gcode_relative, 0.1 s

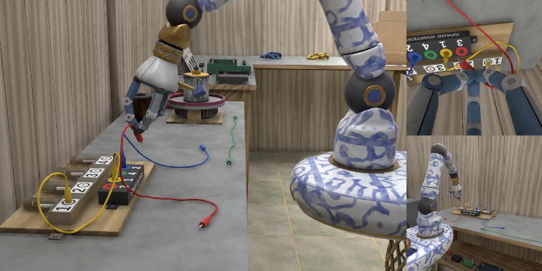R 563 152 191, 37 10 -92, 50 82 29, 0, tips 0 -7 144, 7 3 145, -7 3 145. Base. Camera 353 1152 441, 7 -96 -26, -100 -8 0

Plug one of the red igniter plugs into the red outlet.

G91 G1 X8.5 Y14.0 Z1.4 A3.7 B-0.5 C-1.0 S0.4
